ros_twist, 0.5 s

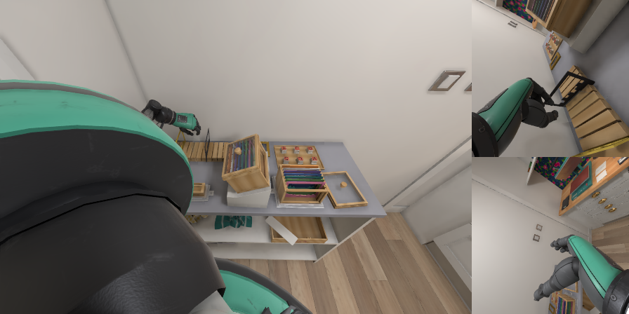R 418 -383 556, 52 86 3, 82 -48 -32, 96, tips 15 -12 123, 21 106 124, 4 106 125, -13 107 122, -28 104 102. L 384 668 138, 37 24 -90, -70 70 -10, 4, tips 15 -33 125, 16 -60 125, 7 -44 74, -10 -40 66, -21 -39 60. Base. Head 45 46. Camera 58 57 669, 49 49 -72, 71 -71 0

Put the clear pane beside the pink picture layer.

right_twist: {linear: {x: 0.000, y: 0.000, z: 0.000}, angular: {x: 0.00, y: 0.00, z: 0.00}}
right_gripper: {position: 0.096}
right_thumb: {thumb_x: 0.000, thumb_y: 0.000, thumb_z: 0.000}
right_index: {index_x: 0.000, index_y: 0.000, index_z: 0.000}
right_middle: {middle_x: 0.000, middle_y: 0.000, middle_z: 0.000}
right_ring: {ring_x: 0.000, ring_y: 0.000, ring_z: 0.000}
right_little: {little_x: 0.000, little_y: 0.000, little_z: 0.000}
left_twist: {linear: {x: -0.001, y: 0.000, z: -0.006}, angular: {x: 0.00, y: 0.00, z: 0.00}}
left_gripper: {position: 0.004}
left_thumb: {thumb_x: 0.000, thumb_y: 0.000, thumb_z: 0.000}
left_index: {index_x: 0.000, index_y: 0.000, index_z: 0.000}
left_middle: {middle_x: 0.000, middle_y: 0.000, middle_z: 0.000}
left_ring: {ring_x: 0.000, ring_y: 0.000, ring_z: 0.000}
left_little: {little_x: 0.000, little_y: 0.000, little_z: 0.000}
cmd_vel: {linear: {x: 0.000, y: 0.000}, angular: {z: 0.000}}
head: {pan: 0.00, tilt: 0.00}
